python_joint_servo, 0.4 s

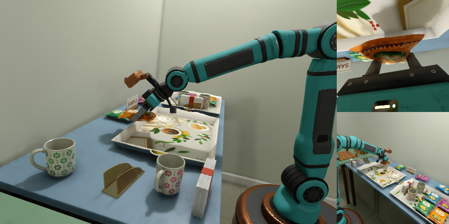R joints -12 5 111 -5 24 8, 801 146 83, 64 10 -76, -14 99 1, 60. Camera 506 887 366, 21 -93 -31, -96 -25 11
arm.servo_j([-0.206, 0.079, 1.931, -0.089, 0.427, 0.132])
arm.gripper.move(0.060)

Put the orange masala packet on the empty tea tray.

arm.servo_j([-0.086, -0.094, 2.119, -0.009, 0.411, 0.020])
